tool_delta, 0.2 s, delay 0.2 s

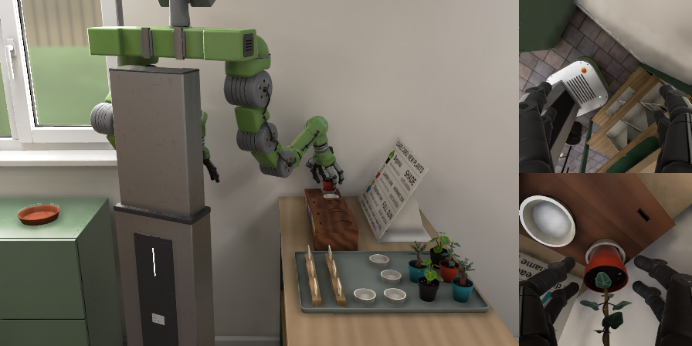R 277 705 2060, 25 94 22, -64 -1 77, 71, tips 19 -44 146, 18 43 146, -18 44 146, -18 -44 147. L -243 680 1982, 0 100 0, 81 0 59, 126, tips 18 74 147, 18 -74 147, -18 -74 147, -18 74 147. Base. Camera 797, 0 31 95, 100 1 0

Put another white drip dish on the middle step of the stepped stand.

R500500434500500500504t500499500i500503500m500502500r500498500 L500500500 B500500500
